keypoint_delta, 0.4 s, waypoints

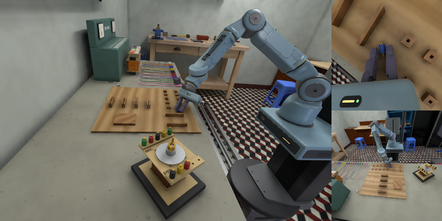R 87 354 632, -45 71 -54, -77 0 64, 17. Base. Camera 377, 5 51 86, 100 -9 0

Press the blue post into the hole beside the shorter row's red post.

R500501500487500511513500490 B500500500
